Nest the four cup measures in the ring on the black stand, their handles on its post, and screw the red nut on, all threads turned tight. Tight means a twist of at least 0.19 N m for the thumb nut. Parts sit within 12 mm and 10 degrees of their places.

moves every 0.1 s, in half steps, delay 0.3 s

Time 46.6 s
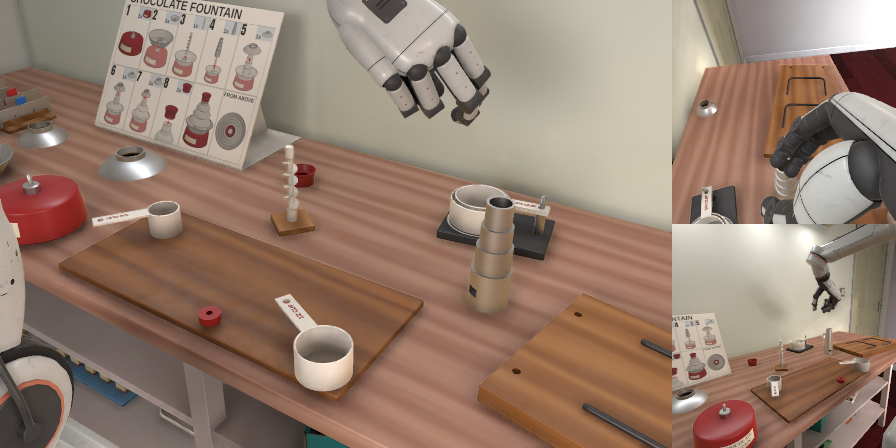C530 R533569446542581542553516417035t521538676i534595677m509595678r486557594l469555585e434509356

R443502462515540526500
R444502461514540528500
R444502461513540530500
R446506462512540529500
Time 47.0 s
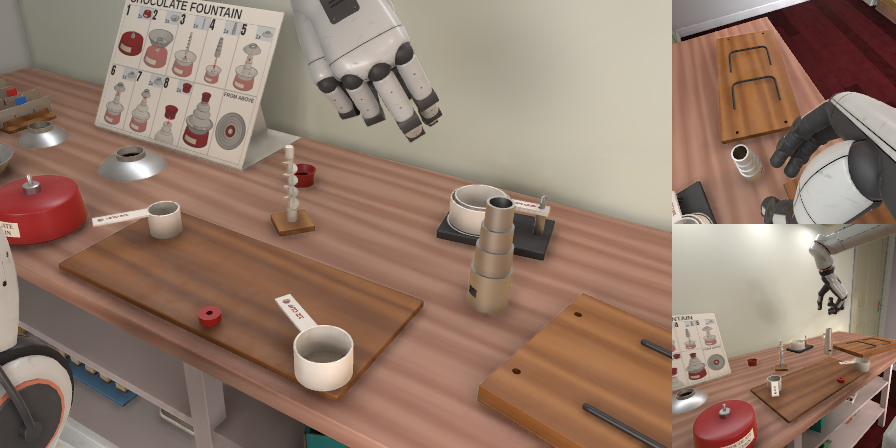C530 R520569437541582541522535409035t521538676i534595677m509595678r486557594l469555585e432508351

R448510465507540529500
R448516465504542530500
R451522469502540530500
R453530470499540531500
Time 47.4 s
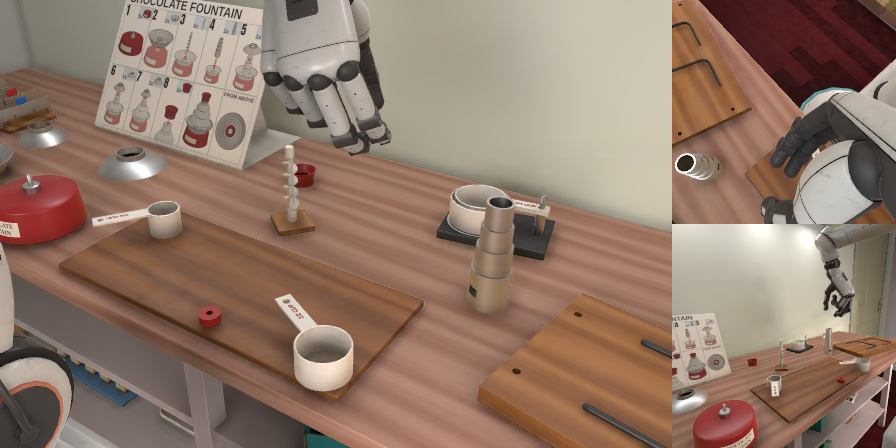C530 R508570429536585538486545412035t521538676i534595677m509595678r486557594l469555585e430508348

R456538472495540531500
R461546475491540529500
R462554477487540532500
R467564480486538531500
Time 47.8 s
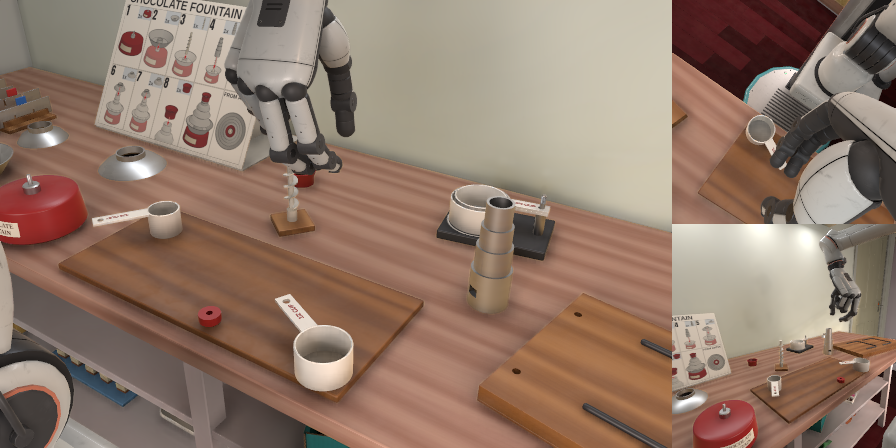C530 R497575422528591529452540422035t521538676i534595677m509595678r486557594l469555585e431508348

R473576483482536529500
R475596482480532528500
R480608487480526524500
R485602490487516516500
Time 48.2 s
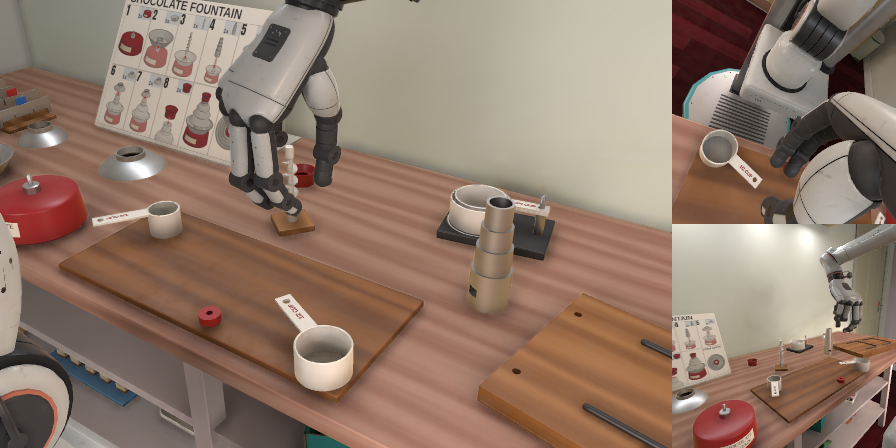C530 R489588417514598514424520438035t521538676i534595677m509595678r486557594l469555585e435509353

R492586493493506508500
R496560495
R497540496502500501500
R497518496
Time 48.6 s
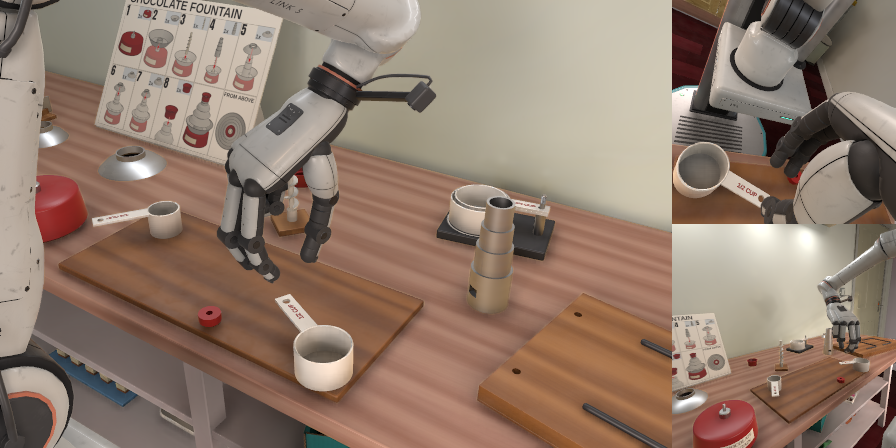C530 R484610414500600500413500450035t521538676i534595677m509595678r486557594l469555585e444512362

hold
R501498498
hold
hold
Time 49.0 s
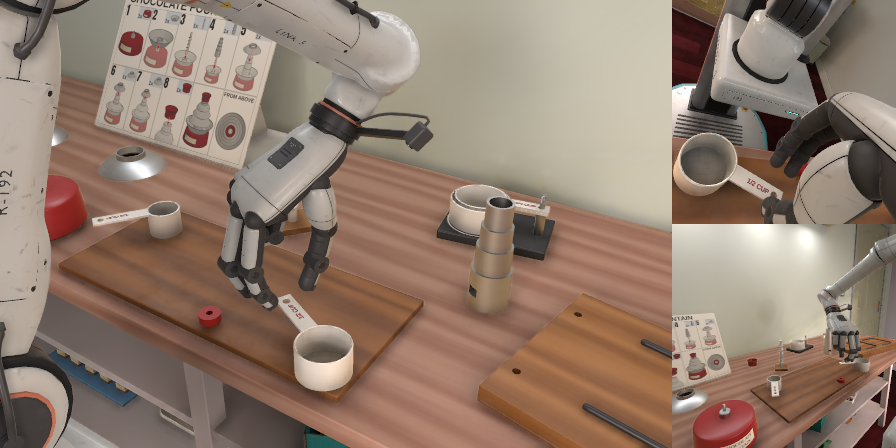C530 R484618414499600499413499450035t521538676i534595677m509595678r486557594l469555585e447513365

hold
hold
R501500498
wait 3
R500506500
R499516502
R499522502
R500522500
